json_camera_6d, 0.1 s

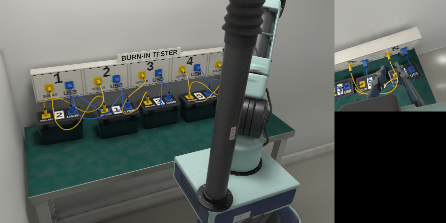R 288 -273 1443, -18 56 81, 93 -16 32, 31. Camera 795, 4 -85 -52
{"arm": {"position": [0.288, -0.273, 1.443], "rotation": [-0.308, -0.814, 0.493, 0.933, -0.158, 0.323], "gripper": 0.031}}

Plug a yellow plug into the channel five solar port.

{"arm": {"position": [0.303, -0.274, 1.399], "rotation": [-0.308, -0.807, 0.503, 0.933, -0.154, 0.325], "gripper": 0.071}}
